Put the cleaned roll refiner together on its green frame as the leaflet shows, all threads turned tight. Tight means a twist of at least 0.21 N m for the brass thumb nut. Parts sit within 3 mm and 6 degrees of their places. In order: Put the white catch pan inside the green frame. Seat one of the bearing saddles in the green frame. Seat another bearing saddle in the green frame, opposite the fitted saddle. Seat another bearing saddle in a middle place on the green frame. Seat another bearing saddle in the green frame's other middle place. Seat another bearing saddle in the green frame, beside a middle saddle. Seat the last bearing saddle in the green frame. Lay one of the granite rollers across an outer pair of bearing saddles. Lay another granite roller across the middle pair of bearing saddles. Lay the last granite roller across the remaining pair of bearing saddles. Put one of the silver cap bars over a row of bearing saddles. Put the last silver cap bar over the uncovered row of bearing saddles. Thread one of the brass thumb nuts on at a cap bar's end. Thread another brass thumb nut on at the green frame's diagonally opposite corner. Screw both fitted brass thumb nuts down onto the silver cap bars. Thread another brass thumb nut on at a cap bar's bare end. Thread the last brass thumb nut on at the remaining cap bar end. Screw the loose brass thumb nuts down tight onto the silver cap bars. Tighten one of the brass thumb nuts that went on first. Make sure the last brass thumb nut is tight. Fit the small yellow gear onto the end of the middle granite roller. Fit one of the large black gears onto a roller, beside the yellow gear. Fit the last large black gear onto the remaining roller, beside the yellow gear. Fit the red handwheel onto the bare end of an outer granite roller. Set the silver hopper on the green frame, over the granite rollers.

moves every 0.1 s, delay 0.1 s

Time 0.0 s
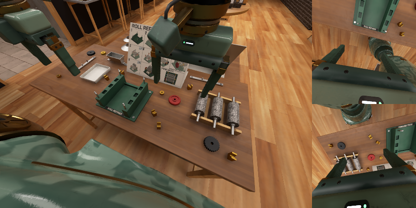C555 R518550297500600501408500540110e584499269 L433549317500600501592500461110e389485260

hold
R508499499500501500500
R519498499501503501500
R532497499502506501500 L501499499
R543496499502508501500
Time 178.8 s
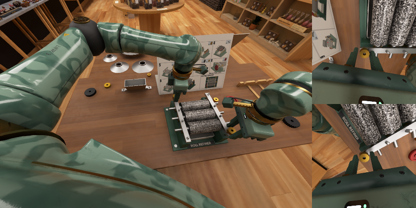C555 R574598286500600501509499600035e627524240 L526599329500600499504499400035e454536333

R500499500500447500500 L500499500500445500500
R500499500500446500500 L499499500500445500500
R500500499500446500500 L499499499500446501500
R499500499500446500500 L499499499500446501500
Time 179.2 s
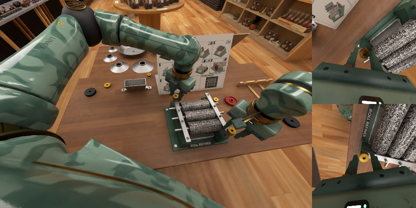C555 R574598287500600501434499575035e626521241 L526599329500600499576500436035e455528332

R500500499499446500500 L500500500500446500500
R500499500500446500500 L500500500500446500500
R500499500500447500500e496489501 L499499500500445500500
R500499500500450500500 L499499499500445500500
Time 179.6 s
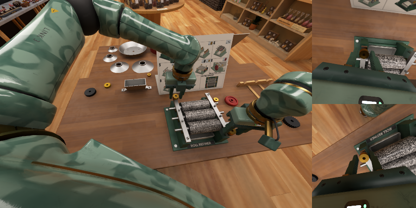C555 R574598286500600501400500492035e624516241 L526599329500600499597500523035e458519330

R499499500500469500500 L499500499500446501500
R499500499500489500500 L500500500500449501500
R500500499 L500499500501468500500
hold
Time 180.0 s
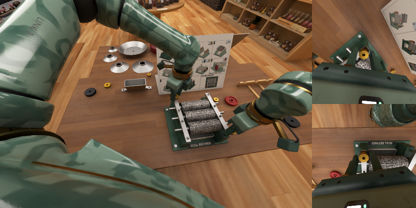C555 R574598286500600501406500465035e623515242 L526599329500600499562501578035e460513328

L500500499500499500500
hold
R500499500500504500465 L500499499500501500465
R500499500500523500500
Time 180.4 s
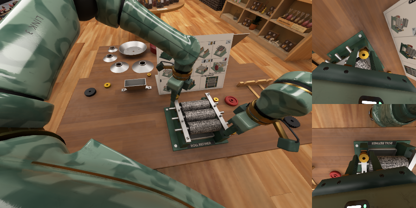C555 R574598286500600501406500466035e624515241 L526599329500600499560501580035e461512327

R500500500500543500500 L500499499500504500500
R500500499500552500500 L500499499500523500500
R500500499500554500500 L500499499500543499500
R500500500500554500500 L500499499500552499500
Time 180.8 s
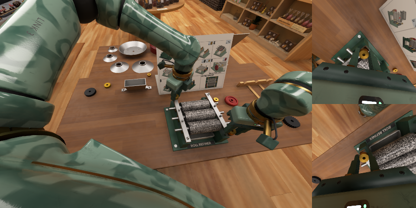C555 R574598286500600501404500528026e625517241 L526599329500600499577501564027e460513328

R500500500500554500500 L500499498500554500500
R500500499500554500500 L500499498499554500500
R500500499500554500500 L500499498499554500500
R500500499500554500500e501506500 L500499498499554499500
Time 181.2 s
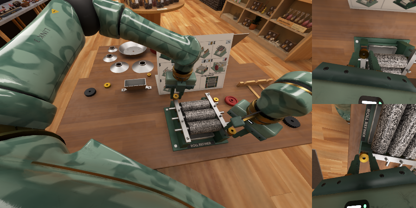C555 R574598286500600501455499589026e626521240 L526599329500600500599500488027e458521331

R500500499500554500500 L500499498499554499500
R500500499499554500500 L500499498499553500500
R500500499499554500500 L499498499500553500500
R500500499500554500500 L499498499500554499500
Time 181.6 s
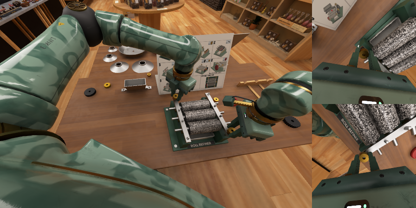C555 R574597286500600501535499594026e627524240 L526599329500600499559500419027e456529332

R500500499500554500500 L499498499499554500500
R500500499499554500500 L499498499500554500500
R500500499499554500500 L499498499500554500500
R500500499500554500500 L500498500500554500500
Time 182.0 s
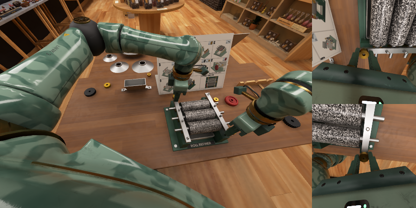C555 R574598286500600501592500538026e628528240 L526599328500600499481499402027e454536333

R499500499500554499500e501507500 L500498500500554499500
R499500499500553500500 L500498500500553499500
R499500499500553500500 L500498501500553500500
R499500499499554500500 L500498501500554500500
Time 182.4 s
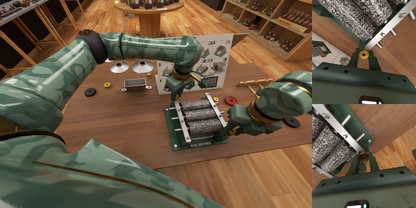C555 R574598287500600501591500459026e628533239 L526599328500600499415499447027e454543333

R499500499499554500500 L501498501500554499500
R499500499500554500500 L501498501500554499500e501517498
R499500499500554500500 L501498501501554499500
R499500499500553500500 L502498501501553499500
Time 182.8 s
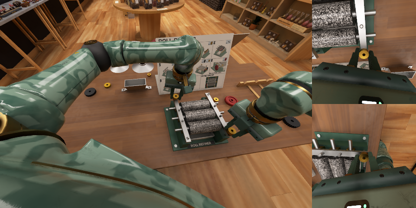C555 R574598286500600501531501405026e629538239 L526599328499600498403499526027e454550332

R499500499500553500500e500508500 L502498501500553499500e503518496
R499500499500554501500 L502497501500554498500
R499500499500554501500 L502497501500554498500
R499500499500554500500 L503497501501554498500
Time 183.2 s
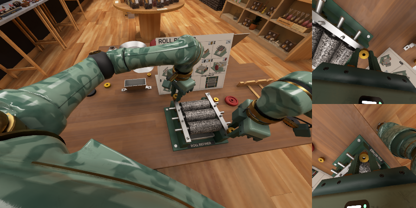C555 R574598286500600501452501412026e629542238 L525599328499600499453501588027e455557331

R499500499499550500500 L503497501501554498500
R499500499499531501500 L503497501500553499500e506518493
L503497500500553499500
R499500499500501500500 L503497500500554498500
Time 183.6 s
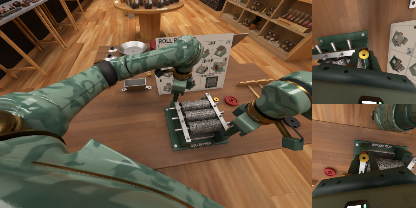C555 R574598286500600501412500453026e629547238 L525599328498600499531502595027e457564328

L503497500500550498500
L503497500500531499500
L503497500500511499500
hold
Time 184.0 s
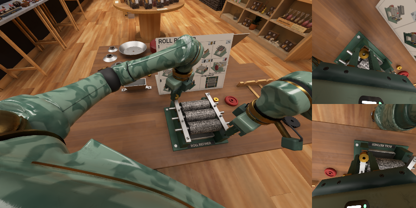C555 R574598286501600501412501453026e629547239 L525600329499600499579502562027e459569326

hold
R499500500500477501510 L503497500501477499510
R499500499500454501509 L502497500501454499508e497489505
R499500499500446500500 L501499499500446499500
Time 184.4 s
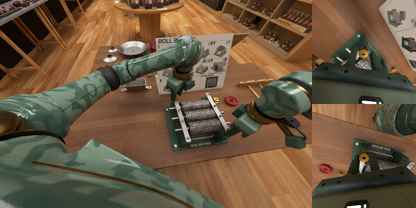C555 R574598286500600500432500427035e628545239 L526599329499600500554501584035e458567327

R499499500501446500500 L500500498499446500500
R500499500501446500500 L499499499499446500500
R501499500500446500500 L500499499500446500500e495485505
R500499499500446500500 L500500499500446500500
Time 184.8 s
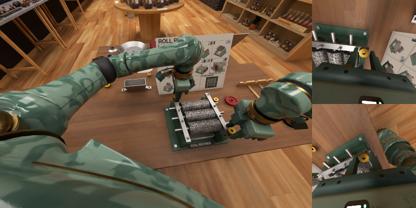C555 R574598286500600501497501400035e629541239 L526599329500600499485501599035e456561329

R499499500500446500500 L499500500500446500500
R499499500500446500500e499486502 L499499500500446500500
R500499500500446500500 L500499499500446500500
R500499499500447500500 L500499499500446500500
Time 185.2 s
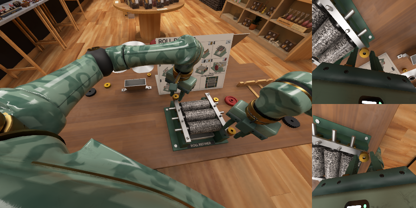C555 R574598287500600500571500430035e628536239 L526599329500600499417500556035e455554331

R500500499500447500500 L499499499500446500500e499488502
R500500499500446500500 L499500500500446500500
R500499500501446501500 L499500500500446500500
R500499500500446501500 L500499499500446500500
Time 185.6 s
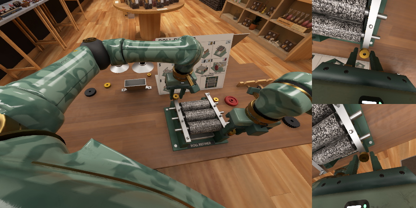C555 R574598286500600500600500504035e628531240 L526599329500600500403500477035e454548332

R500499499500446500500 L500499499499446500500
R500499500500446500500 L500499500499446500500
R499500500500447500500 L499499500500446500500
R500500500500447500500e498488501 L499499499500446501500
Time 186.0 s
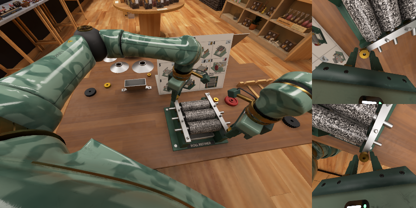C555 R574598287500600500565500576035e627528240 L526599329500600499451499413035e454541333

R500499499500446500500 L500500499500446501500
R500499499500446500500 L500500499500446500500
R500499499500446501500 L499499499500446500500
R499499500500446501500 L499499500500446500500
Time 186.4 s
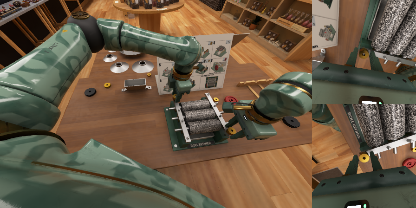C555 R574598286500600500489500599035e626523241 L526599329500600499531499405035e455533333

R500499500500447500500 L500499500500446500500
R500500500500446500500 L500500499500446500500
R500500499500446500500 L499500499500446501500
R500499499500446500500 L499499499500446501500
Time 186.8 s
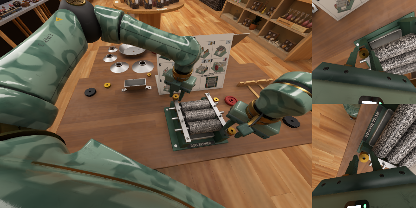C555 R574598286500600500420500560035e625520241 L526599329500600499591500458035e456526332

R500499500500446500500e496489502 L500499500500446500500e503491498
R499500500500447500500 L499499500500446500500e505486496
R499499500500450500500 L499500500500446500500
R500499499500469500500 L500499499501446500500
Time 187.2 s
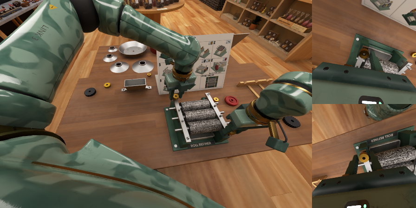C555 R574598286500600500401500483035e624516241 L526599329500600499592501538035e458519330

R500500499500489500500 L500499499500450501500
L499499500500469500500
R500499500 L499500500500489500500
hold
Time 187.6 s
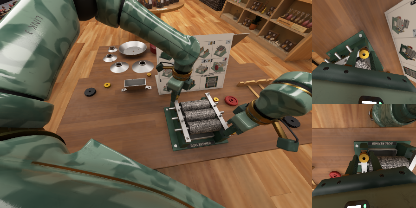C555 R574598286500600500406500465035e623515242 L526599329500600499556501583035e461512327

hold
R500500499500523500465 L500499499500524500465
R500500500500546500500 L500499499500547499500
R499500500500553500500 L500500499500554499500
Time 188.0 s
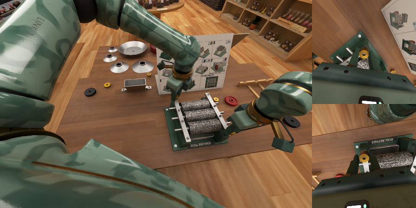C555 R574598286500600500401500488027e624515242 L526599329500600499574501567027e460513328

R500500500500554500500 L500500499500555499500
R500500500500554500500 L500500499500555500500
R500500500500554499500 L500500499499555500500
R500500500500554499500 L500499499499555499500
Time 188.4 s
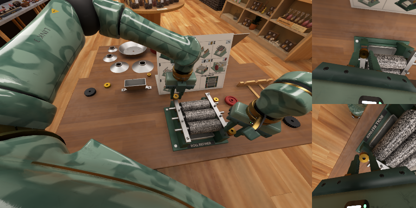C555 R574598286500600500423499564027e625519241 L526599329500600500600500491027e458521331

R500500500500554499500 L500499499500555499500
R500500500500554499500e502504499 L500499499500555499500
R500500499500554500500 L500499499499555500500
R500500499500554500500 L500499499500554500500
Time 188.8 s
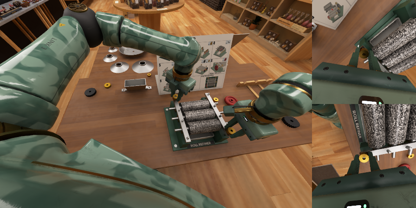C555 R574599287500600501494499600027e626523241 L526600329500600499560500420027e456530332

R500500499500554499500 L500499499500554499500
R500500499500554499500 L500499499499555499500
R500500499500554500500 L500499500500555500500
R500500499500554500500 L500499500500554500500
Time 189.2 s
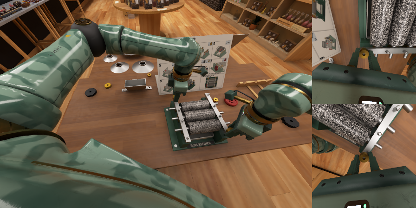C555 R574599287500600501569499572027e627527240 L526600329500600499482499402027e455537333

R500500499500554500500 L500499500500554500500e499519501
R500500499500554500500e502506499 L500499500500555499500
R499500499500554500500 L501499500500555499500
R499500498500554500500 L501499500500555499500
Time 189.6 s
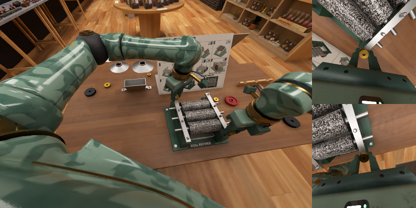C555 R574598287500600501600500498027e628530240 L526599328500600499415499447027e454544333

R499500498500554500500 L501499500500554499500
R499500499499553500500 L501498500500554499500
R499500499499553500500 L501498501501555499500
R499500499500554500500 L502498501501555499500
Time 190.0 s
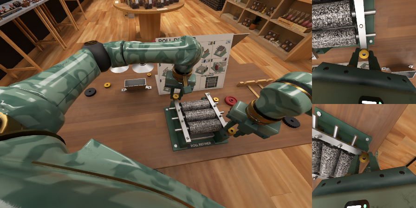C555 R574598287500600501559500419027e629536239 L526600328499600499407500537027e455552332

R499500499500554500500 L502498501500554499500e503519496
R498500499500554500500 L502498501500554499500
R498500499500554500500 L502498501500555498500
R498500499500553501500e500509499 L502498500500555498500
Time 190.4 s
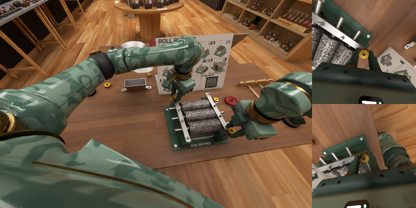C555 R574598286501600501481501402027e629541239 L525600328499600498465501594027e456559330

R498500499500553501500 L502498500501555498500
R498500499500554500500 L502498500501554499500
R499500500500550500500 L502498500501554499500e507518492
R499500500500531500500 L502498500500555499500
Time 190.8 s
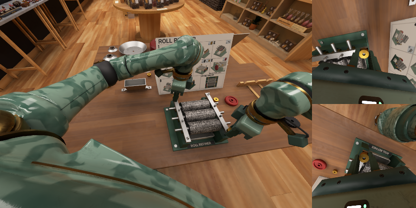C555 R574598286501600501422501438027e629544239 L525600328499600499535501593027e457564328

L502498500500551499500
L502498500500531499500
L502498500500511499500
hold
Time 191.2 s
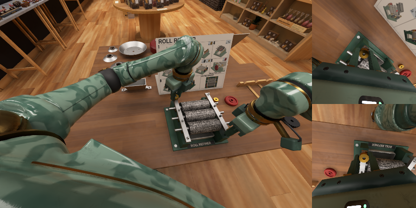C555 R574598286500600500412501453027e629546239 L526600329499600499582502558027e459570326

hold
R499500500500477501510 L502498500500476499510
R499500500500454501508 L502498500500453499508e496488506
R499500500500446500500 L502498500500445500500
